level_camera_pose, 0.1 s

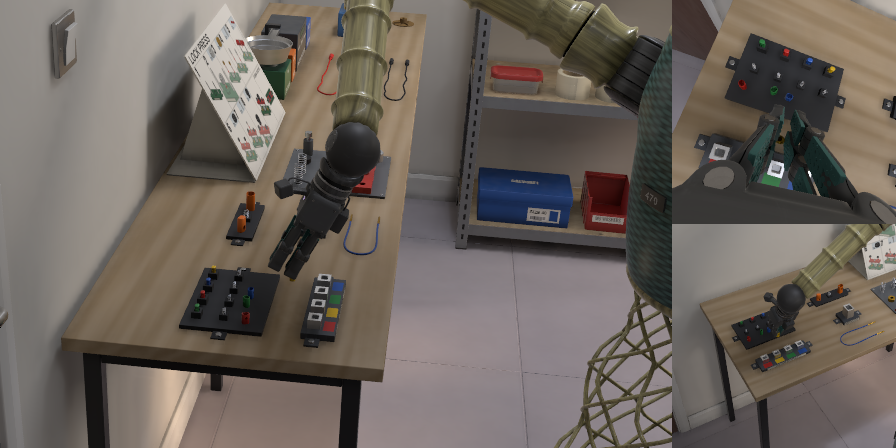R -40 877 1652, -43 90 3, 6 0 100, 12. Base. Camera 962, 2 44 90, 100 -5 0
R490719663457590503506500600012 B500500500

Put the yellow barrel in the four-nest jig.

R497719658458591504509500600008
